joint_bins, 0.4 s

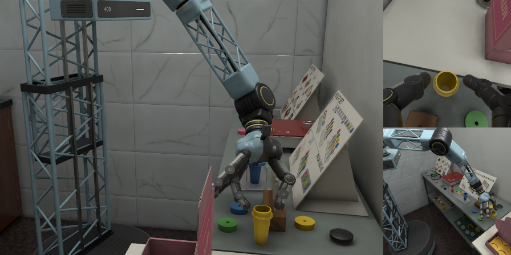R joints 34 88 27 70 58 -51 42, 859 -403 104, 32 -66 -68, -89 -45 2, 52, tips 0 -39 176, 30 122 159, 0 37 178, -30 125 157. Torso joints 836. Camera 1111 -1269 527, -43 86 -27, 89 45 0

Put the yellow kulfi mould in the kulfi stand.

128 130 128 126 127 129 128 86 128 129 128 128 128 128 128 128 128 128 128 128 128
